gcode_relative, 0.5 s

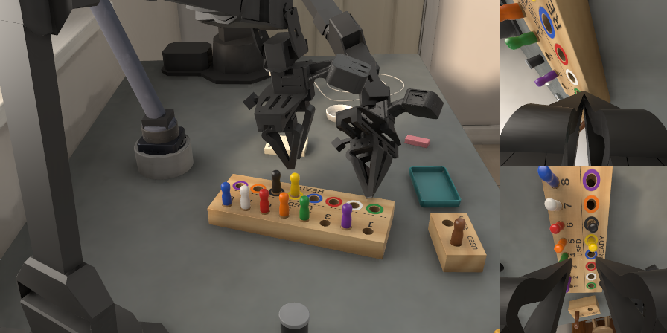R 245 -136 107, 14 -4 -99, 20 98 -1, 28. L 356 -116 42, 4 -82 -57, 50 51 -70, 0. Camera 294 -779 494, -15 84 -53, 99 14 -5

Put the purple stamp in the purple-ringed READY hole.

T1 G91 G1 X64.0 Y-45.9 Z-10.2 A3.8 B16.6 C0.3 S28.1
